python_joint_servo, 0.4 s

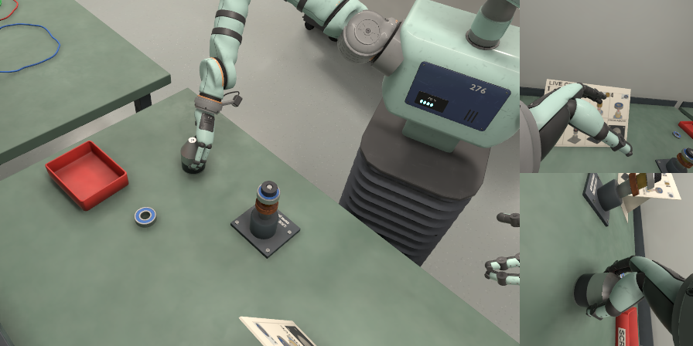R joints 59 118 -87 120 59 -11 11, 405 -491 40, 23 -35 -91, 82 57 0, 55, tips 12 4 104, 20 72 105, 6 72 106. L joints 70 52 -18 102 101 -76 90, 563 96 348, 0 -84 -55, -100 5 -8, 81, tips 13 10 103, 18 -89 104, 3 -89 105. Torso joints 223. Base. Camera 993 -79 806, -61 -25 -75, -46 88 8
right.servo_j([1.028, 2.055, -1.517, 2.095, 1.032, -0.184, 0.196])
right.gripper.move(0.055)
right.move_thumb(0.012, 0.004, 0.104)
right.move_index(0.020, 0.072, 0.105)
right.move_middle(0.006, 0.072, 0.106)
left.servo_j([1.218, 0.915, -0.315, 1.774, 1.755, -1.334, 1.575])
left.gripper.move(0.081)
left.move_thumb(0.013, 0.010, 0.103)
left.move_index(0.018, -0.089, 0.104)
left.move_middle(0.003, -0.089, 0.105)
torso.move(0.223)
base.move(0.000, 0.000, 0.000)

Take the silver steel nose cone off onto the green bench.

right.servo_j([1.041, 2.105, -1.462, 2.136, 1.126, -0.261, 0.227])
right.gripper.move(0.072)
right.move_thumb(0.013, -0.003, 0.103)
right.move_index(0.020, 0.083, 0.105)
right.move_middle(0.006, 0.080, 0.106)
left.servo_j([1.218, 0.916, -0.314, 1.776, 1.756, -1.334, 1.576])
